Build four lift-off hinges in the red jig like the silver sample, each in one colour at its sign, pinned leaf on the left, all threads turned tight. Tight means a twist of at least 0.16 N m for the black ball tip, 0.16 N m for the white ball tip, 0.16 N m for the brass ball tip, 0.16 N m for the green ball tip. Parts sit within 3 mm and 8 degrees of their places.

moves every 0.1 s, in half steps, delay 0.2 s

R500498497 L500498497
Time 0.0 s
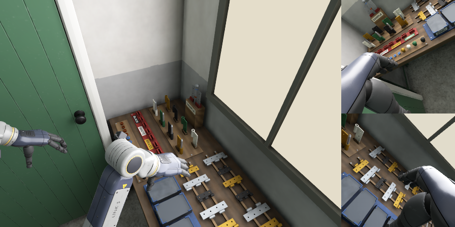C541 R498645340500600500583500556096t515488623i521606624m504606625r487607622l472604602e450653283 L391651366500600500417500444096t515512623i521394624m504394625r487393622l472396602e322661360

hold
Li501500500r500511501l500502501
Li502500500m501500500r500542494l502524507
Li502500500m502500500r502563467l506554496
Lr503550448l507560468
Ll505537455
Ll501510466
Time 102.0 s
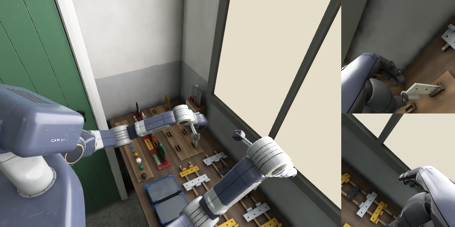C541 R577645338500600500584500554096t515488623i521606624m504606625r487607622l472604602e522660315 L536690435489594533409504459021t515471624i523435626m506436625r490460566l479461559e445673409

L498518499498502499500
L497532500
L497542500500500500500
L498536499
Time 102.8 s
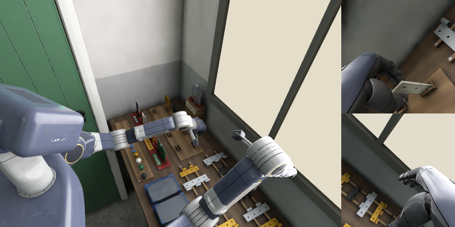C541 R577645338500600500584500554096t515488623i521606624m504606625r487607622l472604602e522660315 L536700435490594533409504460021t515471624i523435626m506436625r490460566l479461559e443677406

Lt500496500i500505500m500504500
Lt500495500i500506500m500505500
Li500506500m500505500
Lt500496500i500507499m500505500
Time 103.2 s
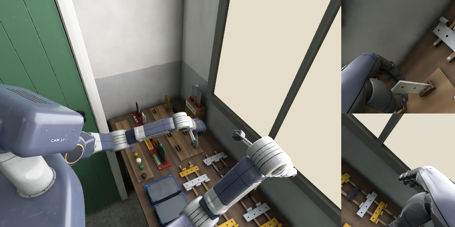C541 R577645338500600500584500554096t515488623i521606624m504606625r487607622l472604602e522660315 L536700435490594533409504460013t515467624i523440626m506440625r490460566l479461559e443677406

Lt500496500i500506500m500505500
Lt500496500i500506500m500505500
Lt500496500i500505500m500505500
Lt500499500i500502499m500503500
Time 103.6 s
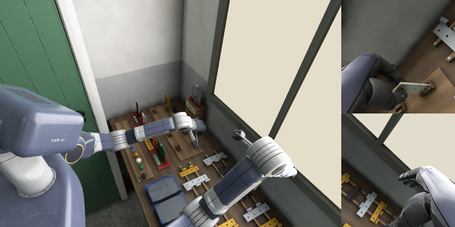C541 R577645338500600500584500554096t515488623i521606624m504606625r487607622l472604602e522660315 L536700435490594533409504460003t515464624i524446626m506445625r490460566l479461559e443677406

Lt501493497i499505498m500502498r500500499l500500499
Lt502485494i498507496m500505496r500500497l500500497
Lt502480492i497510496m499507496
Lm499507496r500500497l501499497
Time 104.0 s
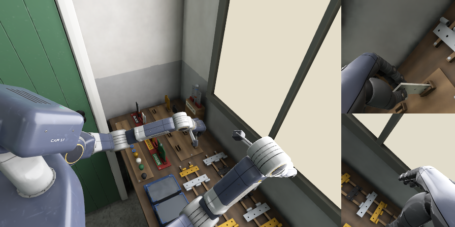C541 R577645338500600500584500554096t515488623i521606624m504606625r487607622l472604602e522660315 L536700435490594533409504460000t515462624i524447625m506447624r490460564l478460558e443677406

Lr500500497
Ll501499498
Lr500500497l500500498
hold
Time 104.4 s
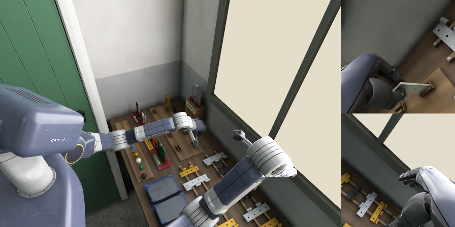C541 R577645338500600500584500554096t515488623i521606624m504606625r487607622l472604602e522660315 L536700435490594533409504460000t515461624i523447626m506447624r491460560l479459554e443677406

Li498511496r499500497l500500498
hold
hold
Lm500507497r500499499l500499498
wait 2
L500484497r500499499
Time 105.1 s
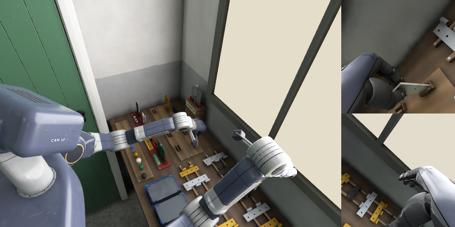C541 R577645338500600500584500554096t515488623i521606624m504606625r487607622l472604602e522660315 L536700435490594533409504460000t515462624i523448626m506448625r490459557l478459551e443677406

L500468497e509482512
L498454499e511476516
L496444499r500498499
L487442500
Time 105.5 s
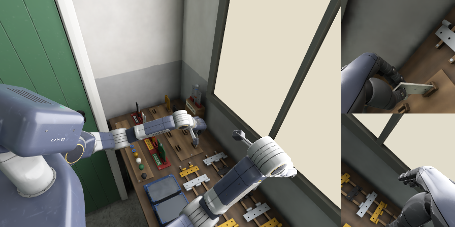C541 R577645338500600500584500554096t515488623i521606624m504606625r487607622l472604602e522660315 L536695436490594533409504460000t515462624i523448626m507447625r490458556l478458551e444674408

L472446507
L445458516
L421470525
L408482536
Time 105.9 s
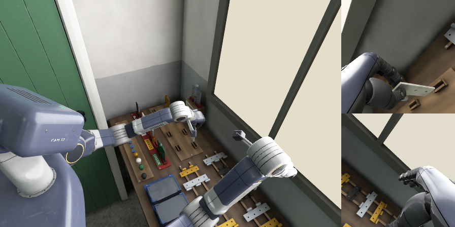C541 R577645338500600500584500554096t515488623i521606624m504606625r487607622l472604602e522660315 L528684438490594533409504460000t515462624i523448626m507447625r490457555l478458551e441672411

L407488543e434518508
L408492546e434514505
L409492547e437514500
L408492548e441514495
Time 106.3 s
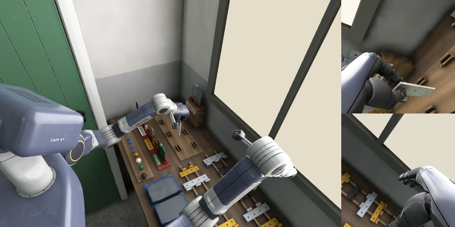C541 R577644338500600500584500554096t515488623i521606624m504606625r487607622l472604602e522660315 L510681446490594533409505460000t515462624i523448626m507447625r490457555l478458551e427677412

L408494548e443514492
L407496543e444514488
L407498537e446514485
L409500531e450516480
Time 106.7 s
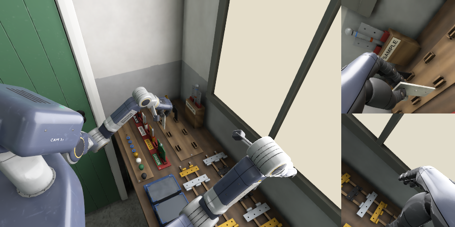C541 R577645339500600500584500554096t515488623i521606624m504606625r487607622l472604602e522660315 L487681457490594533409505460000t515462624i523448626m507447625r490457555l478458551e414681409

L416504522e457516475
L436504512e469512479
L461502505e481508488
L483500500
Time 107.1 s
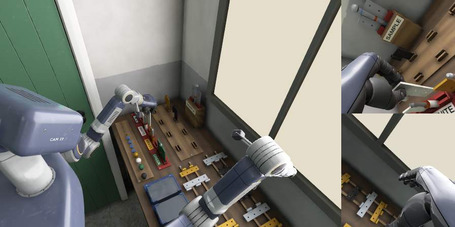C541 R577644339500600500584500554096t515488623i521606624m504606625r487607622l472604602e522660315 L471682462490594533409505460000t515462624i523448626m507447625r490457555l478458551e404684404

hold
hold
hold
hold
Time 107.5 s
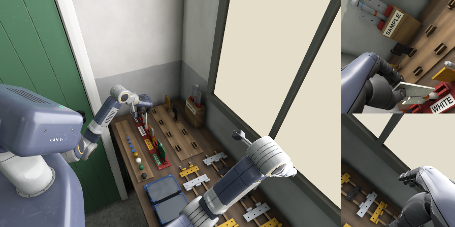C541 R577645339500600500584500554096t515488623i521606624m504606625r487607622l472604602e522660315 L470682462490594533409504460000t515462624i523448626m507447625r490457555l478458551e403684403

hold
L500498497501500498500
L501498498502498494500
L500500500502496491500
L498504499502496491500
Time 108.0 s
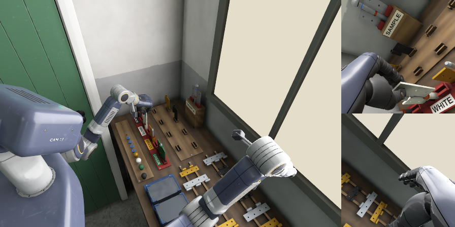C541 R577645339500600500584500554096t515488623i521606624m504606625r487607622l472604602e522660315 L470682462491594533409505460000t515462624i523448626m507447625r490457555l478458551e403685403

L500510497502498494500
L500516497
L500518497
L498518496
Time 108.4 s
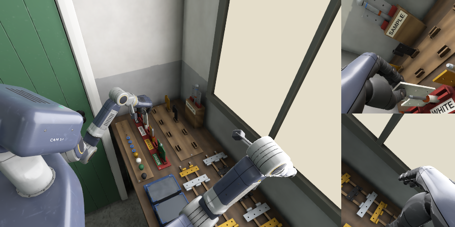C541 R577645339500600500584500554096t515488623i521606624m504606625r487607622l472604602e522660315 L470685463495594534410511458000t515462624i523448626m507447625r490457555l478458551e403688399

L498516496
L500512497
L500506497
hold
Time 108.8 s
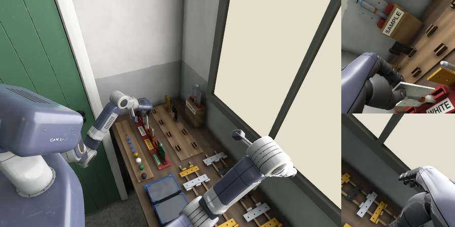C541 R577645339500600500584500554096t515488623i521606624m504606625r487607622l472604602e522660315 L470689463495594534410511458000t515462624i523448626m507447625r490457555l478458551e403690396

hold
hold
L498502496503500500500
L498512496
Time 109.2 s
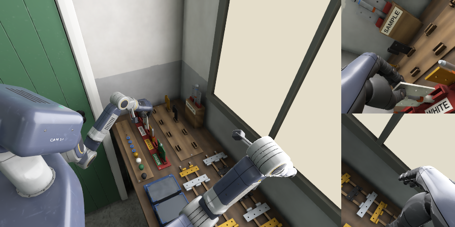C541 R577645339500600500584500554096t515488623i521606624m504606625r487607622l472604602e522660315 L470689463495594534410511458000t515462624i523448626m507447625r490457555l478458551e403690396

L498520496504500501500
L499526494
L501528496
L500528497
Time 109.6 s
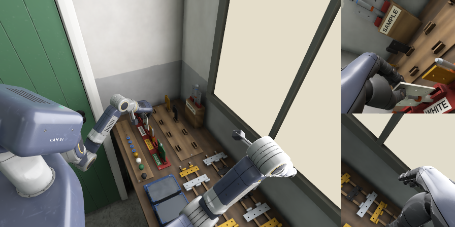C541 R577645339500600500584500554096t515488623i521606624m504606625r487607622l472604602e522660315 L470694462495593536410511458000t515462624i523448626m507447625r490457555l478458551e403693391

L500522497
L500518497t502487495i499507497m499505497
Lt501495499i500503499m500502499
L498500496t500501500i500499500m500499500
